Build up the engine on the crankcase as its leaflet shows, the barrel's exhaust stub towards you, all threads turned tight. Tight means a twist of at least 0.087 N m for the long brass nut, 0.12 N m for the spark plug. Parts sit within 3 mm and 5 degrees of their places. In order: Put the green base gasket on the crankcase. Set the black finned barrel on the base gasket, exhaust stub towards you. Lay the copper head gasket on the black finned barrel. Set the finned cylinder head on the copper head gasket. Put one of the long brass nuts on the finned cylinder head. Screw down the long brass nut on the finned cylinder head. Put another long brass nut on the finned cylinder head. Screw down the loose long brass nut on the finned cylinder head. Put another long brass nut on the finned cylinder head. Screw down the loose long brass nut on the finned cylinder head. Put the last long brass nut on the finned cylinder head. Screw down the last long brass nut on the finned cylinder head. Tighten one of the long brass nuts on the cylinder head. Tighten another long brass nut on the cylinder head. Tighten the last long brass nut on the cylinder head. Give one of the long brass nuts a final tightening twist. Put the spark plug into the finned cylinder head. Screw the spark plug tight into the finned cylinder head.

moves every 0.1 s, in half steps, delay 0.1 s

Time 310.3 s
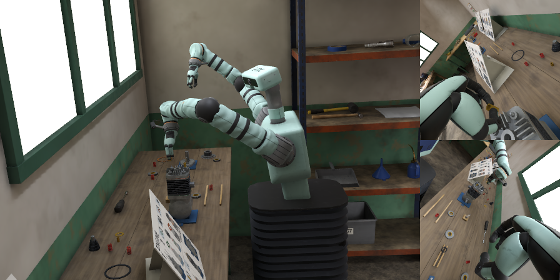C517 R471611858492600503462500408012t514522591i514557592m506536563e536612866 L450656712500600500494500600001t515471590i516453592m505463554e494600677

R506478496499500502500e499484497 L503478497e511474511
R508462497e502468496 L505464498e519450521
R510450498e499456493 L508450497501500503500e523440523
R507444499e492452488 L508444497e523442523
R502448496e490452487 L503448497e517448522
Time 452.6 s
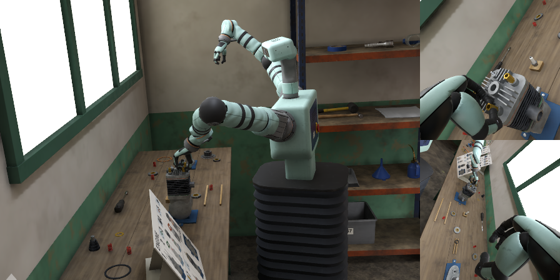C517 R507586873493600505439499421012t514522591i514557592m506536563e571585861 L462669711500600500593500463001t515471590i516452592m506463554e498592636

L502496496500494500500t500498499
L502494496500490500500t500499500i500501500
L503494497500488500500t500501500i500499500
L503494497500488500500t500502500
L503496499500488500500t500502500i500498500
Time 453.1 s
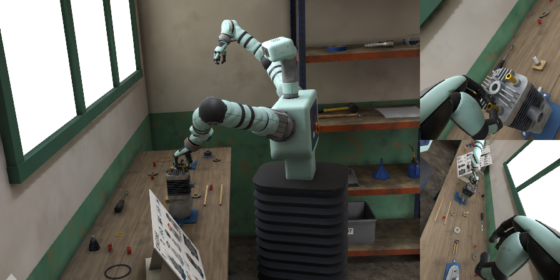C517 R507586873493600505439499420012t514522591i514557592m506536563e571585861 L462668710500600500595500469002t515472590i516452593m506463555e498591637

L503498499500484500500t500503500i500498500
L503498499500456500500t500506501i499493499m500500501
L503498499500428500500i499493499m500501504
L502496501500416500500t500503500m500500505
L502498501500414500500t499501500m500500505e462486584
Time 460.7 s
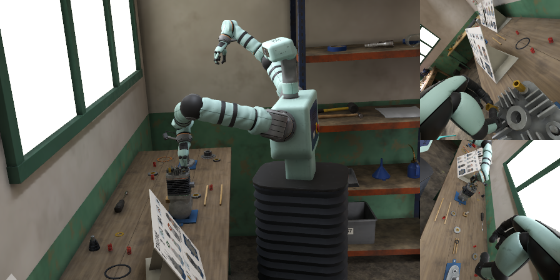C517 R507586873493600505439499420012t514522591i514557592m506536563e571585861 L463669711500600500497500600000t515470590i515452592m506463557e480595671

L503498499500520500500
L503498499500516500500i505520485m500500498
L503498499500516500500
L503498499500518500500
L503498499500516500500m500499498
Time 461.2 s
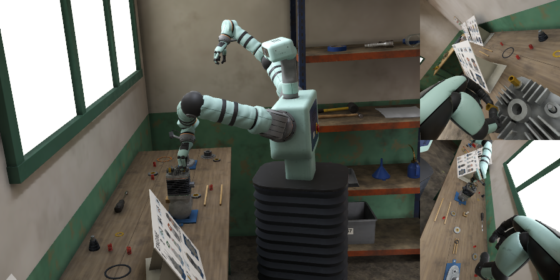C517 R507586873493600505439499420012t514522591i514557592m506536563e571585861 L463669711500600500517500599000t515470590i515452592m506463554e481592671

L503498499500516500500
L503498499500516500500
L503498499500516500500
L503498499500518500500e499504491
L503498497500518500500
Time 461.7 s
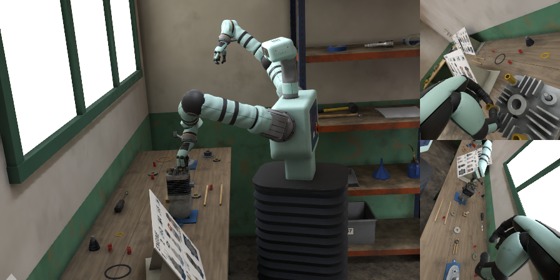C517 R507586873493600505439499420012t514522591i514557592m506536563e571585861 L463669711500600500532500595001t515470590i515452592m506462553e482591669

L503498497500516500500
L503498499500514500500
L503498499500510500500
hold
hold
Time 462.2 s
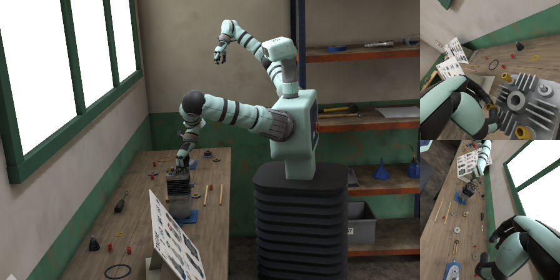C517 R507586873493600505439499420012t514522591i514557592m506536563e571585861 L463669711500600500544500590001t515470591i515452592m506462553e482591667

L503498499500502500500
L503498497500506500500
L503498497500508500500
L503498497500508500500
L503498497500506500500
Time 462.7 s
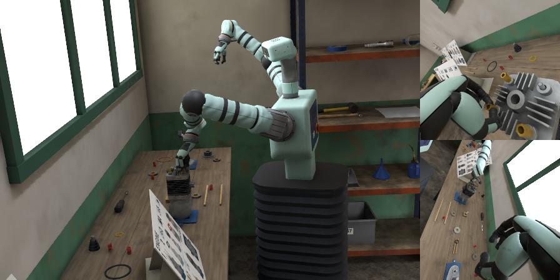C517 R507586873493600505439499420012t514522591i514557592m506536563e571585861 L463669711500600500548500588001t515470591i515452592m506462553e482590667

L503498497500506500500
L502498496502508501500
L502498496502508501500
L503498497500506500500
L503498497500506500500
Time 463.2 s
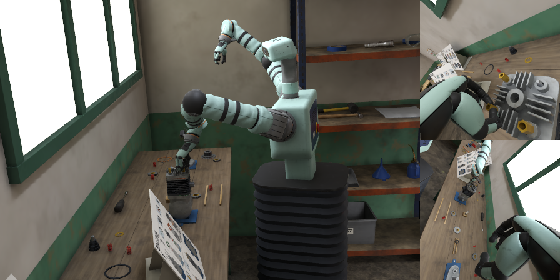C517 R507586873493600505439499421012t514522591i514557592m506536563e571585861 L463669711500600500554500584001t515470591i515452592m506462553e483590666

hold
L503498497500502500500
hold
hold
L502498496500502500500
L502498496500506500500i505520484
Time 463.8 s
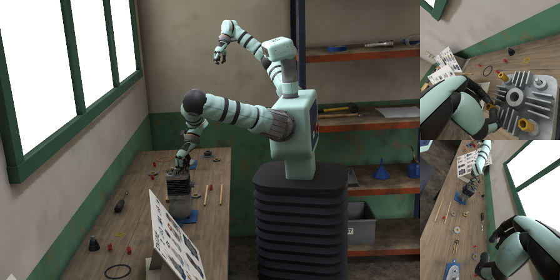C517 R507586873493600505439499420012t514522591i514557592m506536563e571585861 L463669711500600500556500583001t515470591i515452592m506462553e483590665

L502498496500508500500
L502498496500508500500
L502498496500506500500
L502498496500506500500
L502498496500508500500
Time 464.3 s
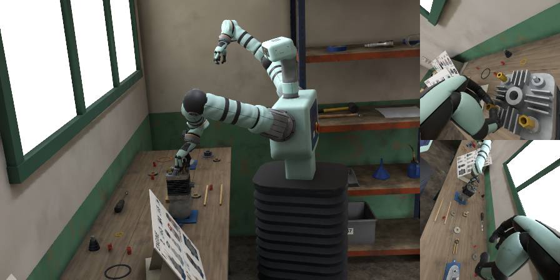C517 R507586873493600505439499420012t514522591i514557592m506536563e571585861 L463669711500600500561500579001t515471591i515452592m506462553e483589665

L502498496500508500500
L502498496502506501500
L502498496502506501500
hold
hold
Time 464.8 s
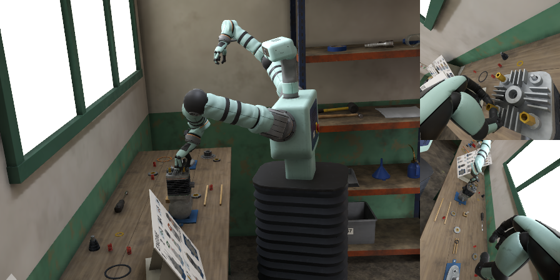C517 R507586873493600505439499420012t514522591i514557592m506536563e571585861 L463669711500600500567500575001t515471591i515452592m506462553e484589663

L502498496500504500500
L502498496500506500500
L502498494500508500500
L502498494500508500500
L502498496500508500500
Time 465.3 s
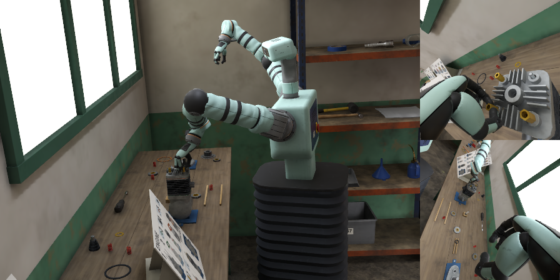C517 R507586873493600505439499420012t514522591i514557592m506536563e571585861 L463669711500600500570500572001t515471591i515453592m506462553e484589663

L502498496500508500500
L502498496500506500500
L502498494500506500500
L502498494502508501500
L502498494502508501500
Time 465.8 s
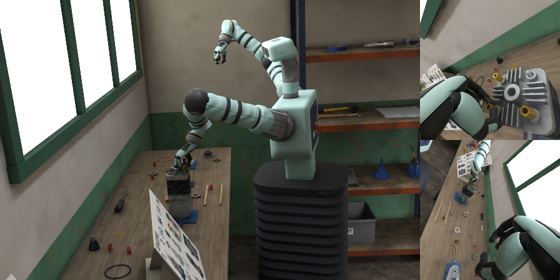C517 R507586873493600505439499420012t514522591i514557592m506536563e571585861 L463669711500600500574500567001t516471591i515453592m506462553e485589662

hold
hold
hold
L502498496500502500500
L502498496500506500500t501481488i505520483
L502498494500508500500
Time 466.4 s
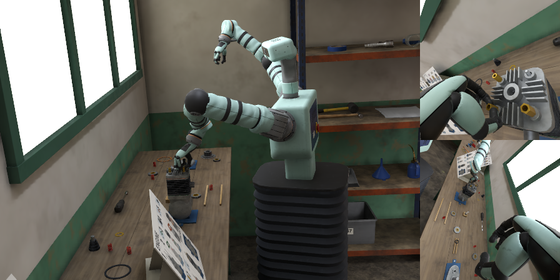C517 R507586873493600505439499420012t514522591i514557592m506536563e571585861 L463669711500600500577500564001t516471591i515453592m506462553e485589660

L502498494500508500500
L502498494500508500500
L502498494500506500500
L502498494500506500500
L502498494500508500500
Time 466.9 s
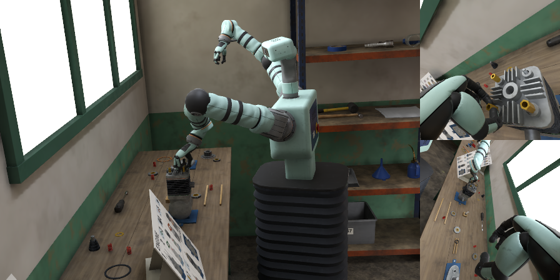C517 R507586873493600505439499420012t514522591i514557592m506536563e571585861 L463669711500600500581500558001t516471591i515453592m506462553e486588659

L502498494500508500500
L502498494502506501500
L502498494502504501500
hold
hold
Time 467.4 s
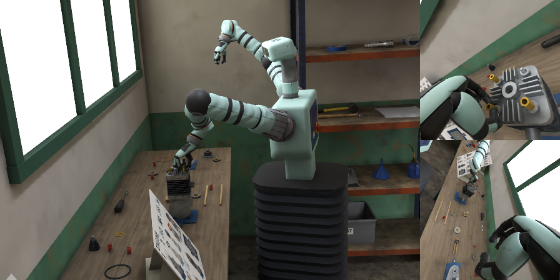C517 R507586873493600505439499421012t514522591i514557592m506536563e571585861 L463669711500600500585500553001t516471591i515453592m506462553e486588658

hold
L502498494500504500500
L502498494500518500500
L502498494499530502500
L502498494499528502500
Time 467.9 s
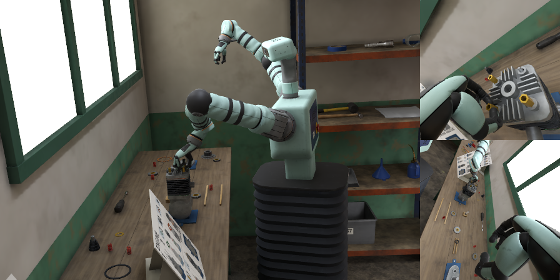C517 R507586874493600505439499420012t514522591i514557592m506536563e571585861 L463669711500600500589500545001t516471591i515453592m506462553e487588656

L502498494500520500500
L502498494500518500500
L502498494500518500500
L502498494502518501500
L502498494502518501500
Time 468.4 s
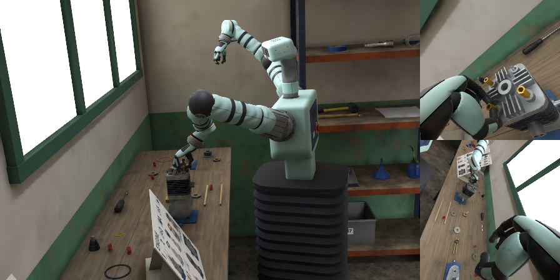C517 R507586873493600505439499420012t514522591i514557592m506536563e571585861 L463669711500600499596500527001t516471591i515453592m506462553e489588652

L502498494500516500500
L502498494500516500500
L502498494500518500500
L502498494500518500500
L502498494500518500500
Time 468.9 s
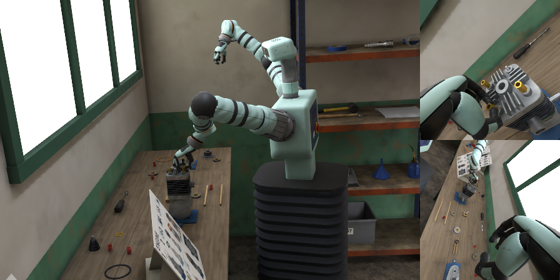C517 R507586873493600505439499420012t514522591i514557592m506536563e571585861 L463669711500600499599500511001t516471591i515452592m506462553e491589647

L502498494502516501500
L502498494502516501500
L502498494500516500500t499481488i505520482
L502498494500510500500
hold
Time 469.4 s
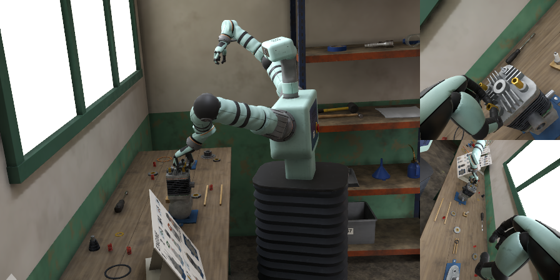C517 R507586873493600505439499420012t514522591i514557592m506536563e571585861 L462669711500600500600500496001t516471591i515452592m506462553e493590643

hold
L501498494500504500500
L501498494500508500500
L501498494500508500500
L501498494503508499500
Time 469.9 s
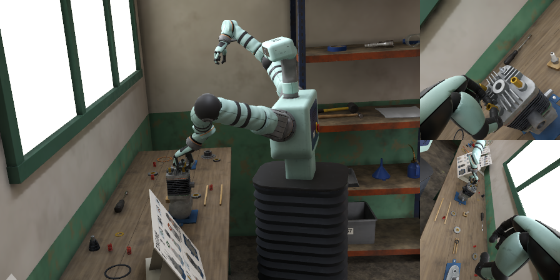C517 R507586874493600505439499420012t514522591i514557592m506536563e571585861 L462669711500600499600500492001t516471591i515453592m506462553e494590642

L501498494503508499500
L501498494500508500500
L501498494500508500500
L501498494500508500500
L501498494500508500500
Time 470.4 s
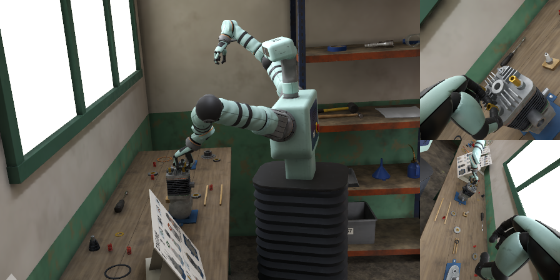C517 R507586874493600505439499420012t514522591i514557592m506536563e571585861 L462669711500600500599500485001t516471591i515453592m506462553e495591640

L501498494502508501500
hold
hold
L501498494500504500500
L501498494500506500500
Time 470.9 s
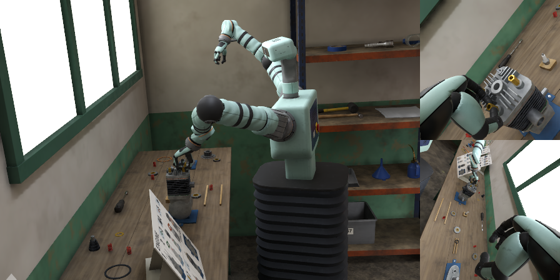C517 R507586874493600505439499421012t514522591i514557592m506536563e571585861 L462669711500600500598500481001t516471591i515452592m506462553e496591639

L501498494500508500500
L501498494500508500500
L501498494502508501500
L501498494502508501500
L501498494500508500500t497482488i505521481
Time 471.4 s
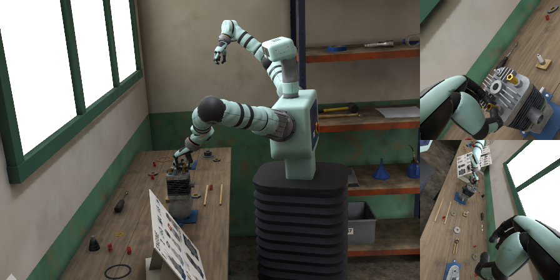C517 R507586873493600505439499420012t514522591i514557592m506536563e571585861 L462669711500600500597500475001t517471591i515452592m506462553e497591638

L501498494500508500500
L501498494502508501500
L501498494502508501500
hold
hold
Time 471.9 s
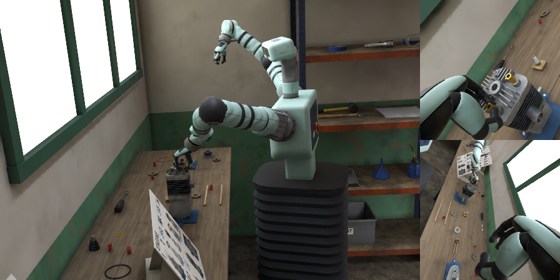C517 R507586873493600505439499420012t514522591i514557592m506536563e571585861 L462669711500600500595500468001t517471591i515453592m506462553e498592636

L501498494500504500500
L501498494500508500500
L501498494500508500500
L501498494500508500500
L501498494502508501500
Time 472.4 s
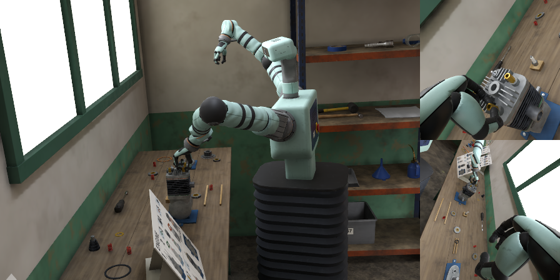C517 R507586874493600505439499421012t514522591i514557592m506536563e571585861 L462669711500600500593499464001t517471591i515453592m506462553e498592636

L501498494502508501500
L501498494500508500500
L501498494500508500500
L501498494500508500500
L501498494500508500500
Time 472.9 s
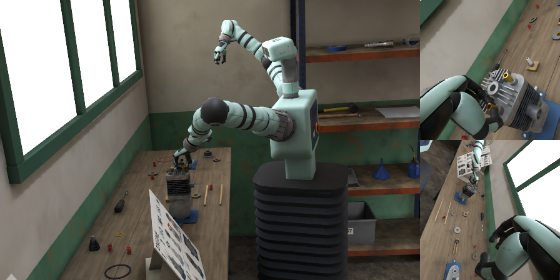C517 R507586874493600505439499420012t514522591i514557592m506536563e571585861 L462669711500600500591500458001t517471591i515452592m506462553e499592635

hold
hold
L501498494502504501500
L501498494502508501500
L501498494500508500500
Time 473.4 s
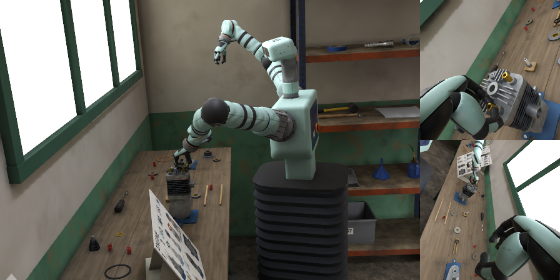C517 R507586874493600505439499420012t514522591i514557592m506536563e571585861 L462669711500600500589500454001t517471591i515452592m506462553e500592634

L501498494500508500500
L501498494502508501500
L501498494502508501500t495482488i505521480
L501498494500508500500
L501498494500508500500
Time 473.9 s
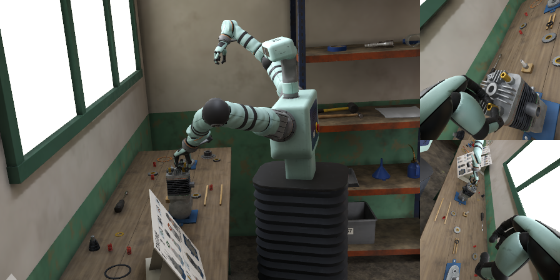C517 R507586873493600505439499420012t514522591i514557592m506536563e571585861 L462669711500600500585500448001t517471591i515452592m506462553e501593633

L501498494500508500500
L501498494500508500500
L501498494502506501500
hold
hold
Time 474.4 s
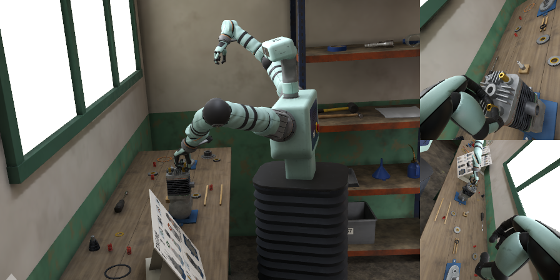C517 R507586874493600505439499421012t514522591i514557592m506536563e571585861 L462669711500600500582500443001t517471591i515453592m506462553e501593633

Lt499486492i504517486
Lt498495498i501507496
Lt500501500i500499500
Lt500502500
Lt500502500i500498500
Lt500503500i500498500
